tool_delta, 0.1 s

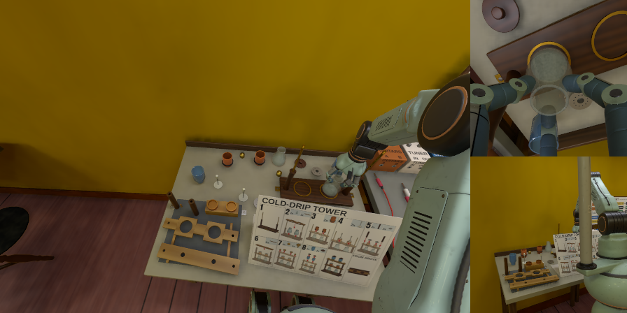R 408 659 397, 0 100 0, -53 0 85, 34, tips 0 -24 146, 22 12 146, -22 13 146. Base. Head 6 52. Camera 1516, 0 79 61, 100 0 0

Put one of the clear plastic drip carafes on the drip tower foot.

R500500508500500500485t500511496i486492494m512493495 B500500500
